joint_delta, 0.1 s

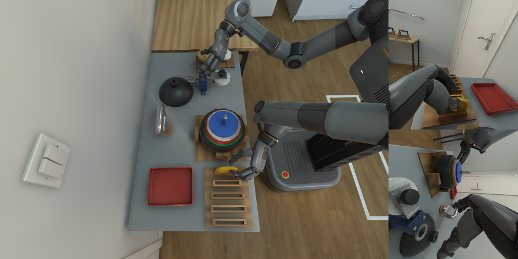R joints 29 13 24 91 -130 87 71, 656 -233 169, 74 -2 -67, 3 100 0, 96, tips 17 -13 122, 29 106 123, 6 107 125, -18 107 121. L joints 115 32 -131 101 -115 80 25, 585 184 94, 77 7 -63, 4 -100 -6, 20, tips 17 -28 123, 25 -65 124, 6 -65 125, -14 -65 121. Torso joints 570. Camera 707 340 774, 1 -42 -91, -100 6 -4

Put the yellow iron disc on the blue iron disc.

R500500500501500500500500 L453505523473466514491499t500500500i500500500m500500500r500500500
